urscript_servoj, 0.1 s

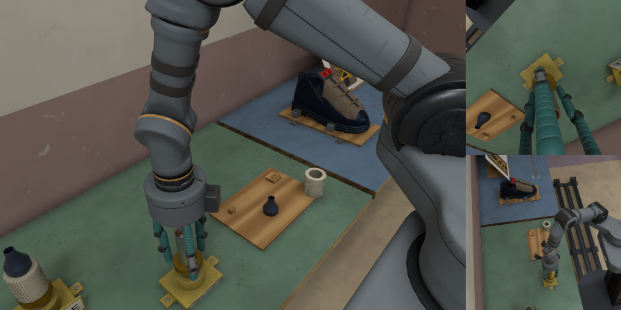R joints 43 -73 50 114 -4 18 -160, 469 61 75, 0 0 -100, -8 100 0, 62. Torso joints 872. Camera 110 302 620, 56 -59 -58, -74 -68 -2
servoj([0.7494, -1.2682, 0.8772, 1.9976, -0.0775, 0.3091, -2.7859])
rq_move(132)
set_torso([0.872])

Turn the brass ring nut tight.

servoj([0.7506, -1.2724, 0.8763, 2.0005, -0.0892, 0.3036, -2.7520])
